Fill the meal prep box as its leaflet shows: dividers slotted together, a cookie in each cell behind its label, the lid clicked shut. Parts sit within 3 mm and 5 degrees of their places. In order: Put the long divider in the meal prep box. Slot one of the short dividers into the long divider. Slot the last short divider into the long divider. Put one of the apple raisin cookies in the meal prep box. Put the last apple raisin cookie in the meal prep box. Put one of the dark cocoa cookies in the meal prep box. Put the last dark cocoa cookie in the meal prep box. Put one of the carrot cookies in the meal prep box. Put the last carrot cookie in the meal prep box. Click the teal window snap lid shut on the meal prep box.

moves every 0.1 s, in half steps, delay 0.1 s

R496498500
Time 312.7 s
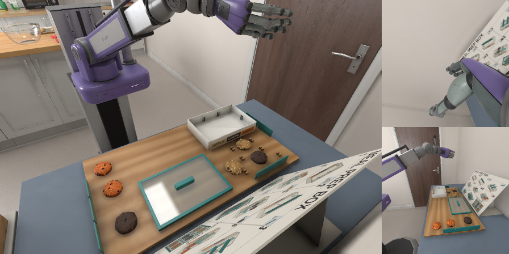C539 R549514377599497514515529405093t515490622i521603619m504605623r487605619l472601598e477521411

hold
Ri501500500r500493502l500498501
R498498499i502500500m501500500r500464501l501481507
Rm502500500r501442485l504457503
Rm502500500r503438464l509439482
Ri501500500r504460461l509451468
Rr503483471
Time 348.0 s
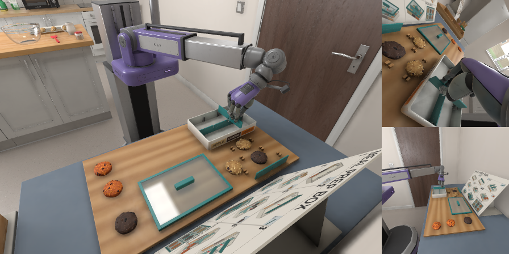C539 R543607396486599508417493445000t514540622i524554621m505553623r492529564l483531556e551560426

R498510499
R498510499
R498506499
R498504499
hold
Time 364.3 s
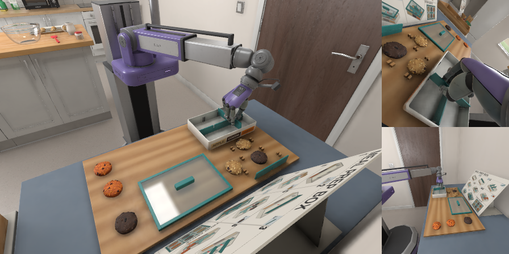C539 R542611398500600500417500445000t515541621i523558621m506554623r492529569l484530560e543562432

hold
R497502501
R497506501t500508497r500500497l500501499
R499510502
R499514502
R497518501
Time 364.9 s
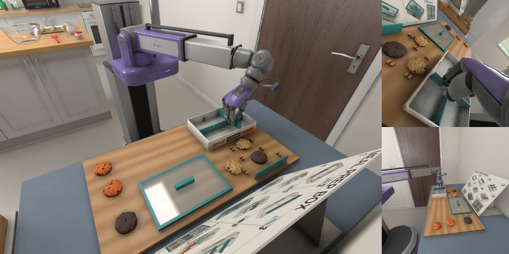C539 R542612398500600500417500445000t515541621i523558621m506554623r492528565l483531557e543562432

R498518499
R498518499
R497516501
hold
hold
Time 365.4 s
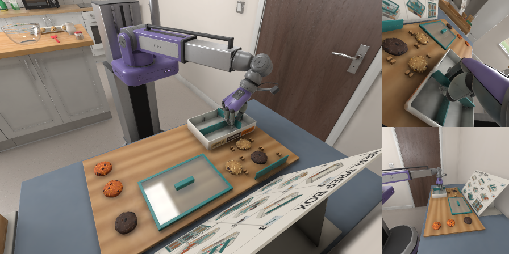C539 R542615398500600500417500445000t515541621i523558621m506554623r492528564l483531556e543565432

hold
Rt500504499m500496498
Rt501500500m500499500r500500501
Rt500499500i500501500m500501500r500500501
Rr500500499
R498498499t500499500i500502500m500501500r500500499
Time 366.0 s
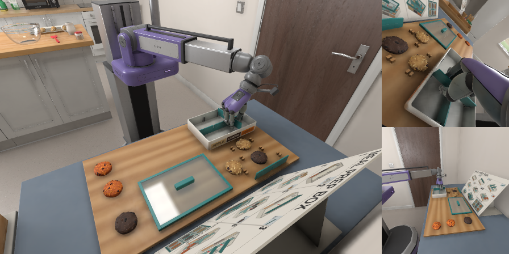C539 R542616398500600500417500445002t515540621i523559621m506555623r492528565l483531556e543566432

Rt500499500m500501500
R497490501496500498500i500501500m500501500
R496478505493502496500t500497500i500501501m500503500r500500503l500499504
R494468508490502493500t500497501i500502501m500505500r499501506l500500505
R494464508488500492500i500501501
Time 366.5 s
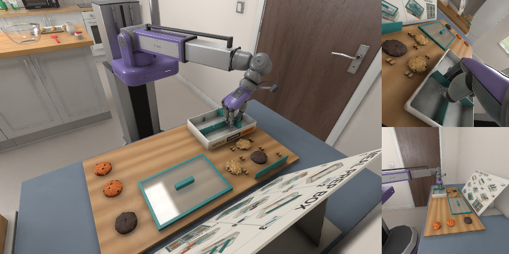C539 R542613398501600497416500445006t515538621i523561622m506557623r492528566l483530558e543565433

R493472505492500494500t500498501m500503500l500500503
R495484502t500498500r500501503l500501508
R497496501498500499500r500501503
R498498499i501499500r500501503l500501505
Rt500504500i501497499m500496500r500502504l500501505
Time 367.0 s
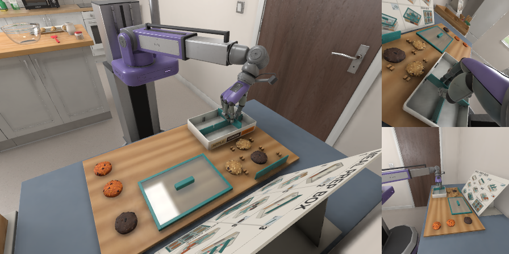C539 R541609399505600492416500445012t515535622i523562623m506561623r492530574l482531567e540561437

Ri500495499m500495500l500501504
Rt500504500i500497499m500495500
Rt500504500i500501500m500494500
Rt500504500i501500500m500495500
Rt500504500i500502500m500499499
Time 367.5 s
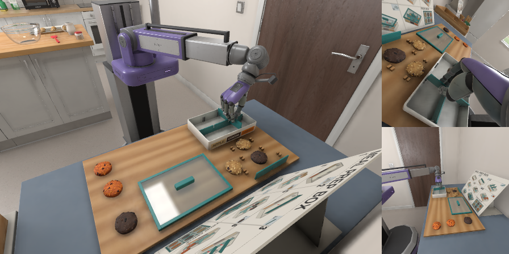C539 R541609399505600492416500445003t515539622i524558622m506555624r492532578l482532570e540561437

Rt500499500m500500499
R497500501
Ri500501501
Ri500502501
Ri500500501
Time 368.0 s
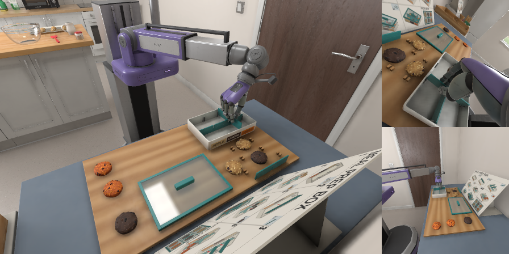C539 R541609399505600492416500445004t515538622i524560622m506555623r492532578l482532570e540561437

Ri500498500
Ri500496499
Ri500495499
Ri500496499
Ri500497499
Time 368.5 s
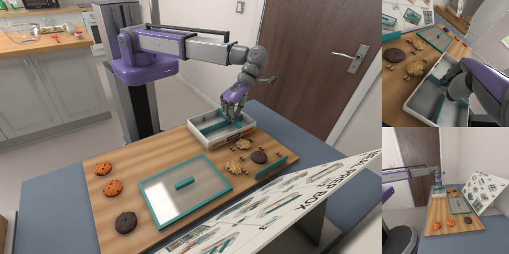C539 R541609399505600492416500445003t515538622i524556622m506555623r492532578l482532570e540561437

Rt500501500
Rt501506498m500497499
Rt501510496i499497499m500495498r500499496l501500497
Rt502513495i498495499m500494497l502499496
R498496499504500502500t501511495r500499496
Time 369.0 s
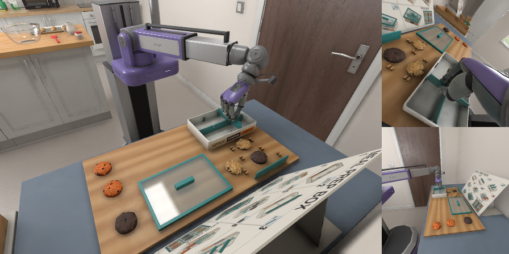C539 R541609399505600492416500445000t515540622i524555621m506554623r492531577l482532569e540561437

R499492497509500504500t501510496i499494498r500499496l502499496
R499490497509500504500r500499496l501499496
Rr500499496l501499496
Ri499496499r500499496l501499496
R497498501r500499496
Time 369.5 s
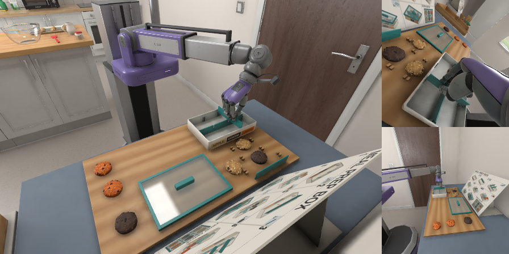C539 R542608399502600496416500445000t515540621i524554621m507554622r492530571l484530562e541559434

hold
Rr500499496l500501498
hold
Rr500500496
Rr500500497l500501499
R497500501
Rr499500497
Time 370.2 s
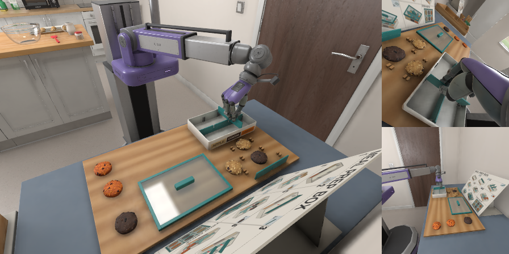C539 R542608399502600496416500445000t515540621i524554621m507554622r492528566l483531557e541559434

hold
R496500498500502500500
hold
R498500499500500500500
R499498502500498500500
R497498501500500500500
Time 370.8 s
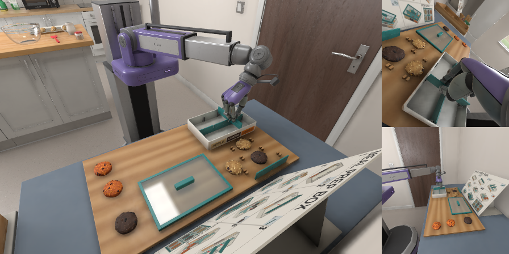C539 R542608399502600496416500446000t515540621i524554621m507554622r492528564l483531557e542560434

R496498500500502500500
R496500500500500500500
R499500502500498500500
hold
R496498498500502500500
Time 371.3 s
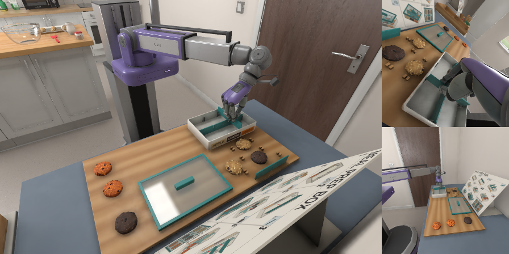C539 R542609399502600496416500445000t515540621i524554621m507554622r492528564l483531557e542560434

R496500498
R498502499502500501500
hold
hold
hold
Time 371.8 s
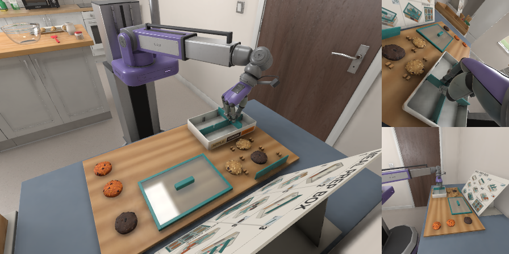C539 R542609399501600497416500446000t515540621i524554621m507554622r492528564l483531557e542561434

R496498500
R496500500
R496502500
R496502498
R498504499
R500506500
R499512502
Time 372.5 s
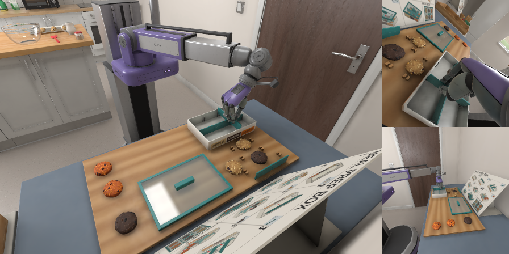C539 R541610398501600497416500446000t515540621i524554621m507554622r492528564l483531557e542561434

R497516501
R497516501
R497512501
hold
hold
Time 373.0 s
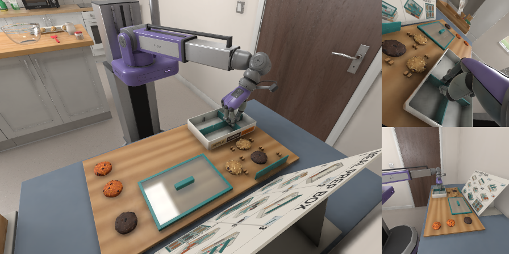C539 R542614399501600497416500446000t515540621i524554621m507554622r492528564l483531557e542565434

hold
Rt500507497i499497499m499496498
Rt500502499i500499499m500499499r500500499
Rt500499500i500501500m500501500r500500499l500500499
Rr499500500l499500500
Ri500501500m500501500r499500500l500500501
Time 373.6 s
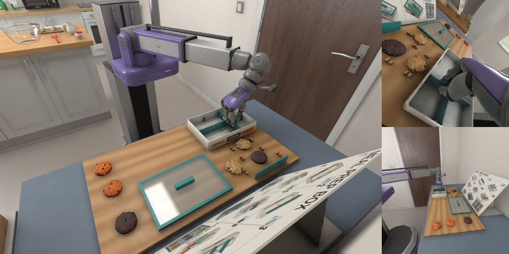C539 R542614399501600497416500446002t515539622i524555621m507555622r492528564l482531556e542565434

Rt500499500i500501500m500501500r500500501l500500501
Rt500497500i500503501m500503500r501500500
Rt500494500i500506501m500506500r500500503l501500502
Rt500495500r500501505l501499506
Rt500498500r500501505l500501510
Rr500501504l500501506
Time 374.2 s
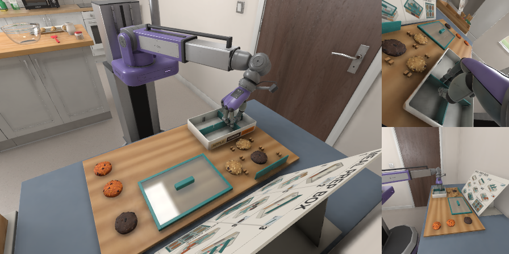C539 R542614399501600497416500446012t515534622i524561622m507560622r492528568l483531559e542565434

Rr499502505l500501503
Rr499502505l500501502
Rr500501503l500501503
Rr500501503
Rr500500502l500501505
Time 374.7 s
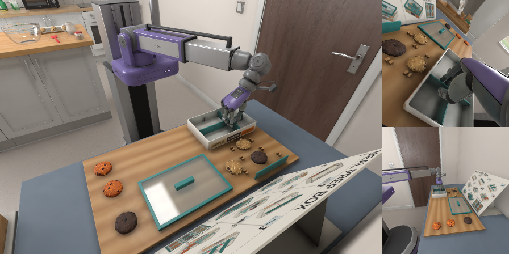C539 R542614399501600497416500446013t515534622i524562623m507561622r491531576l482532567e542565434

R498482499r500500502
R498450499l500500502
R505436485502486501500l500500501
R522446460502460501500
R536470440500440500500
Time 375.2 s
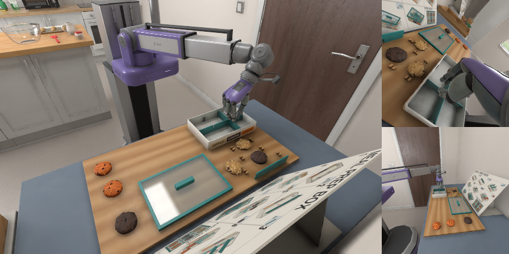C539 R543605397501600498420500440013t515534622i524562623m507561622r491531578l482532570e542558433

R541488431500432500500
R542498427499430502500
R542502427497430501500
R543502430498430499500
R543502430499430497500
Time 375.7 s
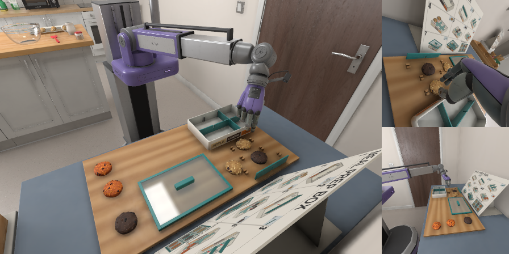C539 R554603379500600499467500406013t515534622i524562623m507561622r491531578l482532570e541555424

R544502428499428497500
R542502427498430499500
R541502429498430499500
R541502429498430499500
R537508438499438497500
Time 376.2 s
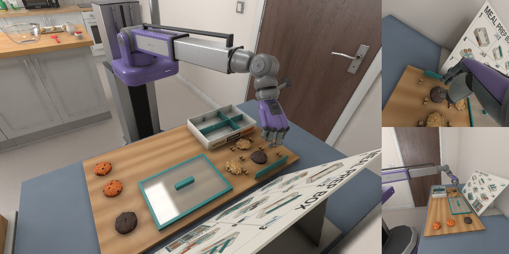C539 R565605360499600500528500404013t515534622i524562623m507561622r491531578l482532570e537556407

R528518451499452497500
R515520469499470497500
R506510487
hold
hold
